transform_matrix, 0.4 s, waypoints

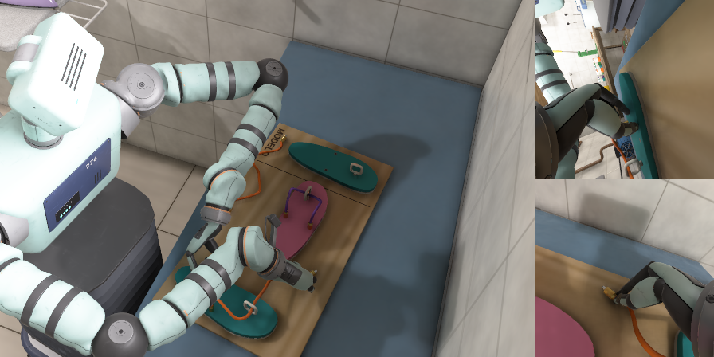R 588 137 821, 7 44 -90, 99 -15 0, 0, tips 13 33 105, 14 41 105, 5 37 55. L 409 36 835, 65 -41 -64, 53 85 0, 9, tips 12 -24 104, 13 -54 105, 5 -36 63. Base. Camera 768 -415 1874, -29 56 -78, 87 49 3
right matrix: 0.130 0.989 0.066 0.588 0.887 -0.146 0.437 0.137 0.442 0.002 -0.897 0.821; gripper: 0.000; thumb: 0.013 0.033 0.105; index: 0.014 0.041 0.105; middle: 0.005 0.037 0.055
left matrix: -0.539 0.535 0.651 0.409 0.341 0.845 -0.412 0.036 -0.770 -0.001 -0.638 0.835; gripper: 0.009; thumb: 0.012 -0.024 0.104; index: 0.013 -0.054 0.105; middle: 0.005 -0.036 0.063
base: 0.000 0.000 0.000

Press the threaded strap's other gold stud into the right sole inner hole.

right matrix: 0.131 0.989 0.066 0.583 0.888 -0.147 0.436 0.129 0.441 0.002 -0.898 0.851; thumb: 0.015 0.052 0.098; index: 0.017 0.025 0.098; middle: 0.005 0.038 0.053
left matrix: -0.545 0.533 0.647 0.410 0.344 0.846 -0.407 0.036 -0.765 0.001 -0.644 0.831; gripper: 0.012; thumb: 0.017 -0.025 0.104; index: 0.013 -0.062 0.107; middle: 0.005 -0.036 0.062
